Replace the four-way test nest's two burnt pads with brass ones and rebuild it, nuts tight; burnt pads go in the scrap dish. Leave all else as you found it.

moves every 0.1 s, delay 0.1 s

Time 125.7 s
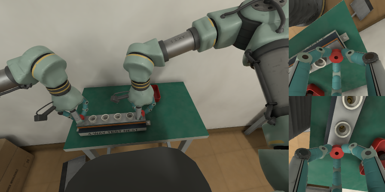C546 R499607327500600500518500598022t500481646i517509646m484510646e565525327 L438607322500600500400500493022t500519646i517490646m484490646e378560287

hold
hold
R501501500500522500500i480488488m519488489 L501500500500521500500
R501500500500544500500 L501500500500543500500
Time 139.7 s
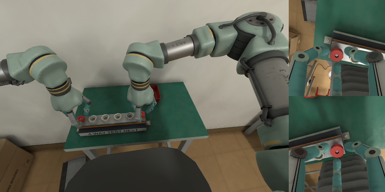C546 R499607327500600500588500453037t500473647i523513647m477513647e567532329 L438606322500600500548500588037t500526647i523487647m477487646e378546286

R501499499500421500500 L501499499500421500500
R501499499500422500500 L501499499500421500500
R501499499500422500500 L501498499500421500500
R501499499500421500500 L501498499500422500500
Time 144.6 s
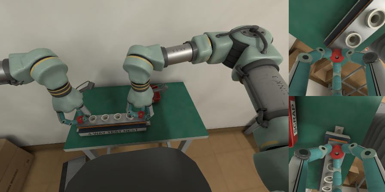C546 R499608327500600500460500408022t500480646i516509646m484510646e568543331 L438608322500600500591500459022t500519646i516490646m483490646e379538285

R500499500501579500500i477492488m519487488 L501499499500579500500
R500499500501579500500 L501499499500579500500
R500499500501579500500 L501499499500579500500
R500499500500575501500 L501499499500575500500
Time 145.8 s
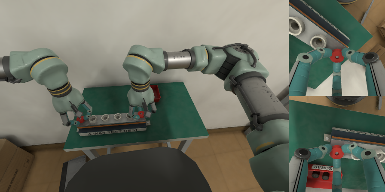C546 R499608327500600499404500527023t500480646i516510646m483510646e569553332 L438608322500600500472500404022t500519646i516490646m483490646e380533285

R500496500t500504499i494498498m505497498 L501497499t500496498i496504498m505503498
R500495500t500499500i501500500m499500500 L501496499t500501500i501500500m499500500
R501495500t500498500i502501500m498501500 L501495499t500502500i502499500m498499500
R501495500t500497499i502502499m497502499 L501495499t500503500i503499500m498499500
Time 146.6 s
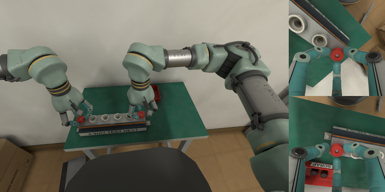C546 R499607327500600500401500510035t500474646i522513646m478512646e569550332 L438607322500600500489500401035t500526647i521487647m478487646e380532285

R501499499500426500500t500500501 L501499499500427500500
R501499499500423500500 L501499499500423500500i501500500
R500498499500422500500 L501499499500422500500
R500498499500421500500 L501499499500421500500
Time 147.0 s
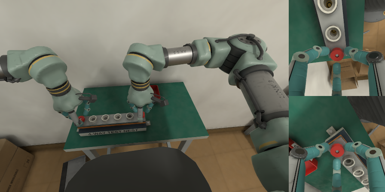C546 R499607327500600500423500437037t500474647i523514646m477513647e569544332 L438607321500600500562500422036t500526647i523487647m477487646e379535285

R500499499500421500500 L501499499500421500500
R501499499500421500500 L501499499500421500500
R501499499500421500500 L501498499500421500500
R501498499500421500500 L501498499500421500500
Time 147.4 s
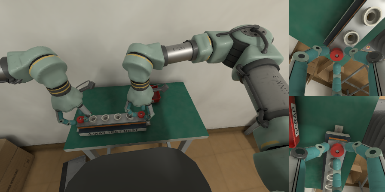C546 R499607327500600500495500400037t500474647i523514646m477513647e568539331 L438607322500600500600500493036t500526647i523487647m477487646e379539285

R501499499500421500500 L500498499500421500500
R501498499500422500500 L500499499500421500500
R501499499500422500500 L500499499500421500500
R501499499500421500500 L501499499500421500500
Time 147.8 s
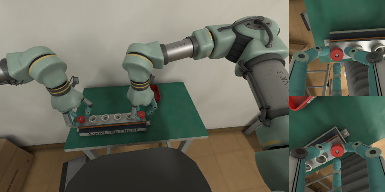C546 R499607327500600500570500428037t500474647i523514646m477513647e567534330 L438607322500600500573500569036t500526647i523487647m477487646e378543285

R501499499500421501500 L501499499500421500500
R501499499500421501500 L501499499500421500500
R501499499500421500500 L501499499500421500500
R501499499500421500500 L501499499500421500500
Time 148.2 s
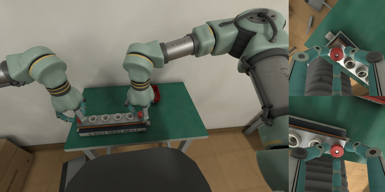C546 R499607327500600500600500503037t500474647i523514646m477513647e567531329 L438607322500600500498500600036t500526647i523487647m477487646e377548286

R501498499500421500500 L501498499500421500500
R501498499500421500500 L501499499500421500500
R501499499500421500500 L501499499500421500500
R501499499500421500500 L502499499500421500500
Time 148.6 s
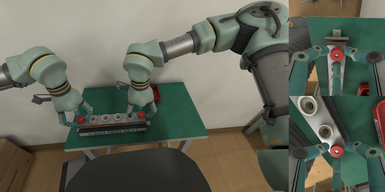C546 R499607327500600500573500569037t500474647i523514646m477513647e566528328 L438607322500600500432500574036t500526647i523487647m477487646e377552286

R501499499500421500500 L501499499500421500500
R501499499500421500500 L501498499500422500500
R501498499500421500500 L501498499500422500500e503515503
R501499499500421500500 L501498500500421500500
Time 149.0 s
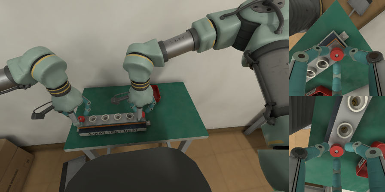C546 R499607327500600500499500600037t500474647i523514646m477513647e565525328 L438607321500600500400500500036t500526647i523487647m477487646e378558287

R501499499500425500500 L501499500500425500500
R501499499500444500500 L501499499500444500500
L501499499500467500500
hold
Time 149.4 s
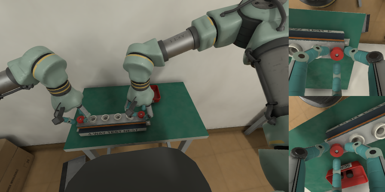C546 R499607327500600500430500571037t500474647i523514646m477513647e565523327 L438607322500600500428500431037t500526647i523487647m477487646e379563287

L501498499500495500500
hold
hold
R500502499t500505500i497498500m504498500 L501502499t500496500i496502500m503502500
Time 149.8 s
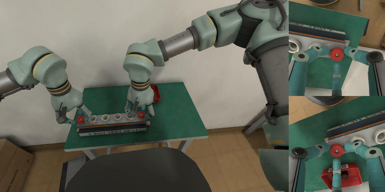C546 R499607327500600500427500569037t500474647i523514646m477513647e565523327 L438607322500600500431500428037t500526647i523487647m477487646e379563288

R500504499i496498500 L501504499t500495500m504502500
Rt500506500i496498500m505498500 L501505499t500495500i496503500m504502500
R501502500t500505500i496498500m505497500 Lt500495500i495503500m504502500
R501501500t500501500i496497500 Lt500500499m504502500
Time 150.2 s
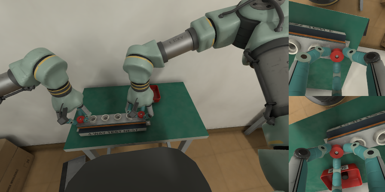C546 R499608327500600500427500569028t500479647i520512646m481511647e564524327 L438608321500600500431500428028t500522647i519489647m481489646e379564287

R501501499500503500500m500500499 L501500499500504500500t500501500i495503500m504503500
R501501499500523500500t500502499i500499500m502499499 L501500500500523500500t500495498i495503497m504503498
R501500499500545500500t500509497i493496497m509495496 L501500499500545500500t500488496i488507493m511507494
R501499499500564501500t500515494i486492492m516490492 L500500499500564500500t500482492i481511488m519510489
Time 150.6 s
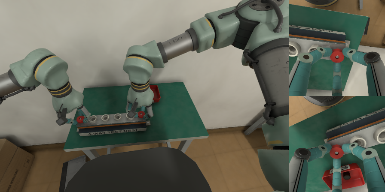C546 R499609327500600500440500580025t500479647i518510647m483511646e564525328 L438608322500600500419500441024t500521646i517490646m482491646e379563287

R500499499500573501500i484492492m516489492 L500499499500574500500t500482492i481512488m520509489
R500499499500577501500t500514494 L501499499500577500500t500483492
R500499499500579500500t500515493i483491491m517489491 L501499499500578500500i482513489
R500499499500579500500t500517492i481490489m519488489 L501499499500579500500
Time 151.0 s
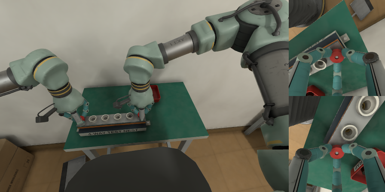C546 R499609327500600500503500600023t500481647i517510646m483510646e565527328 L438609322500600500400500505022t500519646i516490646m483491646e378559287

R500499500500579500500m520487488 L501499499500579500500
R500499500501579500500i481489489e502508502 L501499499500579500500
R500499500501579500500 L501499499500579500500
R500499500501579500500 L501499499500579500500
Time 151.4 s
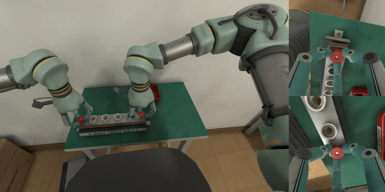C546 R499609327500600500582500557023t500481647i517510646m483510646e566530329 L438609322500600500444500583022t500519646i516490646m483491646e378552286

R500499500500579500500 L501498499500579500500t500484493i482514489m520508490
R501499500500579501500 L501499499500579500500
R501499500500579501500 L501499499500579500500
R501499500501579500500 L501499499500579500500
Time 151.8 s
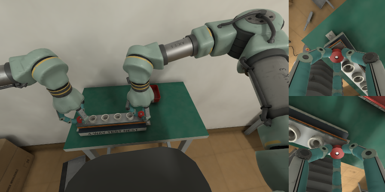C546 R499608327500600500599500488022t500481647i517510646m483510646e567532330 L438608322500600500513500599022t500519646i517490646m483491646e378548286

R501499500500579500500 L501499499500579500500
R501499500500579500500 L500499499500579500500
R501499500500580500500 L500499499500579500500
R501499500500580500500 L500499500500579500500
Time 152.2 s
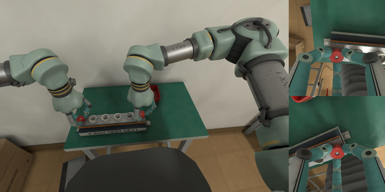C546 R499608327500600500559500419022t500481647i517510646m483510646e568536330 L438608322500600500582500557022t500519646i517490646m483491646e378543286

R501499499500579500500 L501499500500579500500
R501499499500579500500 L501499500500579500500
R501499499500579500500 L501499500500579500500
R501499499500579500500t500512495i486492493m514492493 L501499500500579500500i481514488m520508489
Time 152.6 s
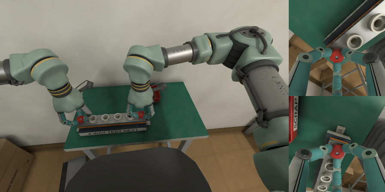C546 R499608327500600500470500405022t500481647i517510646m483510646e569542332 L438608322500600500595500468022t500519646i517490646m483491646e379539286

R501499499500579500500t500513494i484491491m516491492 L501499500500579500500
R501499499500579500500t500512495i486492492m514492493 L501499500500579500500
R501499499500579500500i485492492m514491493 L501499500501579500500
R501499499500579500500 L501499500501579500500
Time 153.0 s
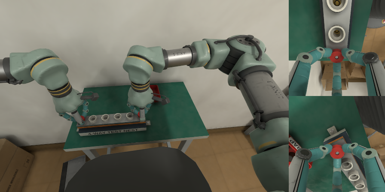C546 R499608328500600500414500449023t500481647i517510646m484510646e569547332 L438608321500600500550500413022t500519646i517491646m483490646e379536285

R501499499500575500500 L501499500501575500500
R500499499500556500500 L501499500500556500500e505489502
Rt500513494i484492491m515490492 L502499500500534500500
R500499499500515501500t500512494i485493492m513491493
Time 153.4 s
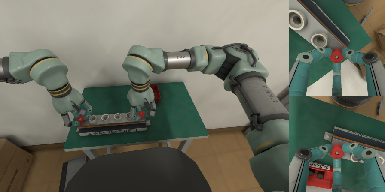C546 R499608327500600500402500519023t500481647i517510646m484510646e568553332 L438608322500600500480500402022t500519646i517491646m483490646e380533285

Rt500514494i483492491m515490492
Rt500516493i481491490m518489491
Rt500517492i480490489m520488489
hold
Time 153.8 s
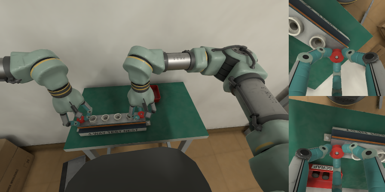C546 R499609328500600500404500527023t500481647i517510646m483510646e569554332 L438609322500600500472500404022t500519646i517491646m483491646e381532285

Rt500513494i484492492m515491492 L501498499t500488495i486511492m515505493
R500497499t500505498i494497498m505497498 L501497499t500496499i495504498m505502498
R500495499t500499500i501500500m499501500 L502495499t500501500i501500500m499500500
R500494499t500498500i502501500m498501500 L502494499t500502500i502499500m498499500
R501494499t500497500i503502500m497502500 L501494499t500503500i503498500m498498500
R501494499t500497500i503502500m497502500 L501494499t500503499i503498499m497498499
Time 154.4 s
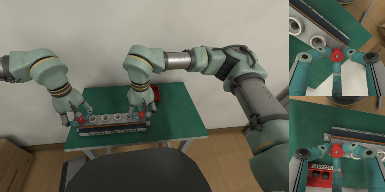C546 R499608327500600500404500527027t500478647i519511646m482511647e569554332 L438608321500600500472500404028t500522647i519490647m481490646e381531285

R501495499500496500500t500495499i504502500m496502500 L501495499500496500500t500504499i504497500m496497500
R501497499500478500500t500497499i502502500m497502500 L501496499500477500500i503498500
R501498499500457500500 L501497499500456500500t500502500m498499501
R501499499500439500500 L501498499500438500500
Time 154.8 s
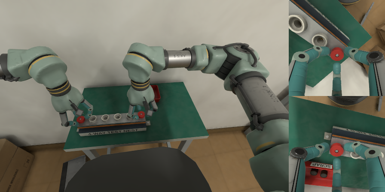C546 R499607327500600500401500511036t500473646i522513646m478513647e569551332 L438607322500600500488500401036t500526646i523487647m477487646e380531285

R501499499500430500500i501500500 L500499499500429500500
R501498499500426500500 L501499499500425500500
R501499499500425500500 L500499499500424500500
R501498499500425500500 L501499499500423500500
